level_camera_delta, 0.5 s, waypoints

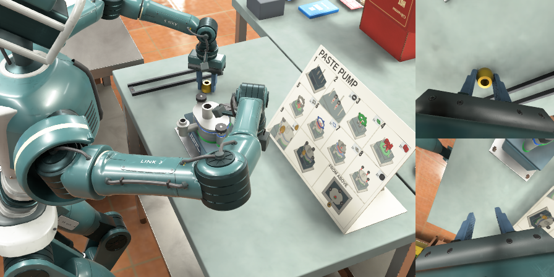R 96 903 887, 0 100 0, 37 0 93, 46. L -1 1025 1371, 0 100 0, -95 0 30, 35. Base. Camera 1044, 0 68 74, 100 0 0

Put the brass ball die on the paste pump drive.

R500500500500500500500 L483415425500531499465 B500500500
